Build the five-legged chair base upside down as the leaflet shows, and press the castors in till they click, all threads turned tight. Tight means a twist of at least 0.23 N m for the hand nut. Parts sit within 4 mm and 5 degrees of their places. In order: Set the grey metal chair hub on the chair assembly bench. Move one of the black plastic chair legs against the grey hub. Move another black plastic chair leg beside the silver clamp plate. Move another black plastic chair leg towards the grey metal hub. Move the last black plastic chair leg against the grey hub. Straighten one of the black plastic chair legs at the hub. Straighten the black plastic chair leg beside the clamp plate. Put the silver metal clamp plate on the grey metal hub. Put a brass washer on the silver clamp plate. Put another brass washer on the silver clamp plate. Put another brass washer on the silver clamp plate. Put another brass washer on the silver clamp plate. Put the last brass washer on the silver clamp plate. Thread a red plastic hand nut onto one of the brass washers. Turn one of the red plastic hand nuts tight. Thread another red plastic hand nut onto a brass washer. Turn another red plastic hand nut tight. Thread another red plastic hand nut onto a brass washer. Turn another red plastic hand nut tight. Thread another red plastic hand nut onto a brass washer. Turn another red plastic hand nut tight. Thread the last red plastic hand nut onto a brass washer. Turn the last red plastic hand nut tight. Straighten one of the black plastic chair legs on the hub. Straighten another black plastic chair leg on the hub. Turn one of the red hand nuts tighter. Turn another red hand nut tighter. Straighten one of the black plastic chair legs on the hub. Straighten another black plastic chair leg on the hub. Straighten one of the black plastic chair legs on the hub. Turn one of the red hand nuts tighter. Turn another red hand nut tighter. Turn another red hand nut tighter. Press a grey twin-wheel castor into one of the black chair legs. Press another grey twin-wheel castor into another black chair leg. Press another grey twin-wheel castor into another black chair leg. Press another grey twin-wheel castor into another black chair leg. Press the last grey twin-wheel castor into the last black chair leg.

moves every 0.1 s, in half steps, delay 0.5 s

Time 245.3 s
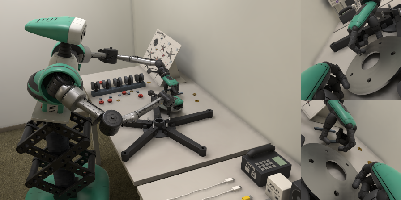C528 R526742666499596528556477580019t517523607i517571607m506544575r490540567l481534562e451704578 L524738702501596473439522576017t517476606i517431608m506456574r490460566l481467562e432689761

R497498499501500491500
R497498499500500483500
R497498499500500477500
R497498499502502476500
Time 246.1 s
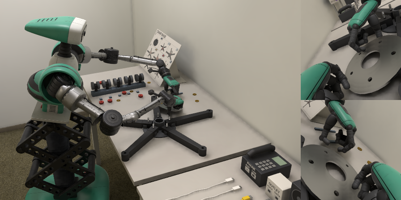C528 R526741665501596528554476580018t517523607i517569607m506544575r490540567l481534562e450704577 L524738702498596472438521576017t517476606i517431608m506456574r490460566l481467562e433689760

R500498483
R499500481
R500498483499500503500
R501498487500500504500
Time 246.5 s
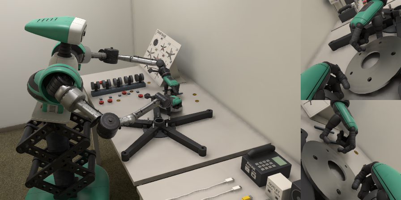C528 R527741665516595528551468580018t517524607i517569607m506544575r490540567l481534562e447705574 L524738702498596472438521576017t517476606i517431608m506456574r490460566l481467562e433689760

R503498490498500511500
R502498495499500520500
R502496499499500526500
R503496501499500526500
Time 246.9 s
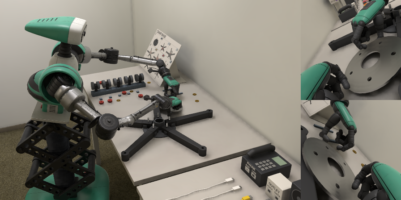C528 R527741663517594528550467580018t517524606i517569607m506544575r490540567l481534562e446705571 L524738702498596472438521576017t517476606i517431608m506456574r490460566l481467562e433689760

R502496499500500517500
R500498500
hold
hold
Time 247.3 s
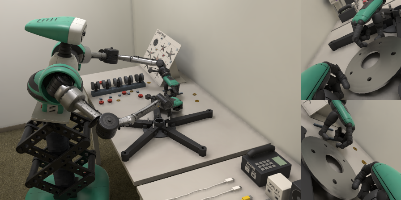C528 R527741660509596528553472580018t517524606i517569607m506544575r490540567l481534562e448704572 L524738702498596472438521576017t517476606i517431608m506456574r490460566l481467562e433689760

hold
hold
R499500498
hold
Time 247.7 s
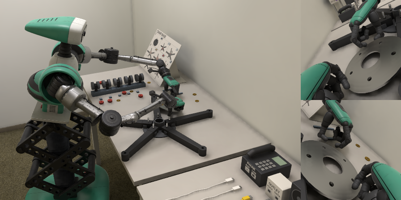C528 R527740660497596528556479580018t517524606i517569607m506544575r490540567l481534562e450702575 L524738702498596472438521576017t517476606i517431608m506456574r490460566l481467562e433689760

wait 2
R501498502499500503500 L503502490501500502500
R503496503500500506500 L505506483
L505504479501500502500
R501498502 L503502480
R498500507 L502498482
R498500511 L499498485
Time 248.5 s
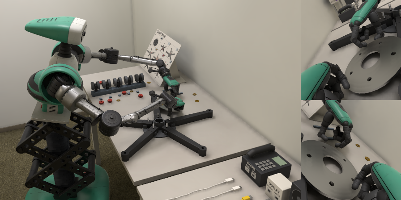C528 R527741660497596528556479580018t517524606i517569607m506544575r490540567l481534562e450702575 L524738702498596472438521576017t517476606i517431608m506456574r490460566l481467562e433689760

R498500511 L500498489
R500498511 L500498489
R500498511 L500498489
R498498511 L500498487e504494499
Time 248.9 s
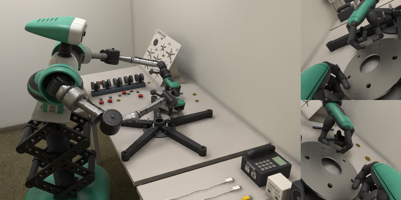C528 R527740661495596528557480580018t517524606i517569607m506544575r490540567l481534562e451702576 L525739698496596472438519576017t517476606i517431608m506456574r490460566l481467562e435690757

R499500513 L500498487e505494496
R499500515 L499498485e503496497
L499500485
hold
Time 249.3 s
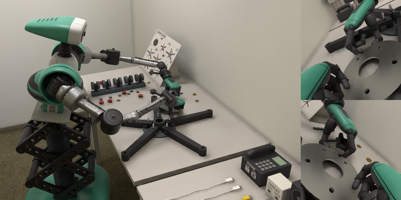C528 R527740663495596527556480580018t516523606i517569607m506544575r490540567l481534562e451702578 L525739696496596473438519576018t517477606i517431608m506456574r490460566l481467562e436690756

R496498512500500500500
hold
hold
R497496510 L500496487
